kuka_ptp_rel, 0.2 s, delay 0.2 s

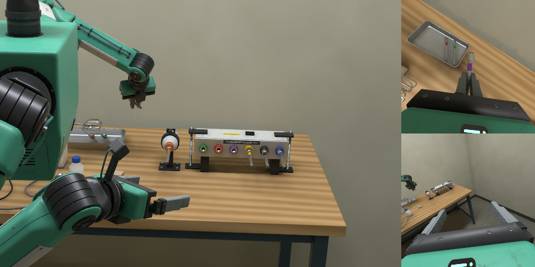R joints -28 34 56 140 -67 72 -37, 347 -357 372, 63 74 -24, 76 -65 -1, 110. L joints 66 111 -94 117 48 -78 -50, 263 739 193, -11 62 -78, 95 29 10, 9. Torso joints 770. Base. Camera 349 -1461 883, 6 94 -34, 100 -5 4

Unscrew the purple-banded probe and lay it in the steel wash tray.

R: PTP_REL {A1 0.04, A2 0.12, A3 0.14, A4 0.08, A5 0.08, A6 -0.02, A7 0.20}
L: PTP_REL {A1 -0.41, A2 2.06, A3 -2.56, A4 -4.06, A5 0.97, A6 3.59, A7 -2.97}
L: GRIP(0.6)
SET_torso({t1 -1.1})
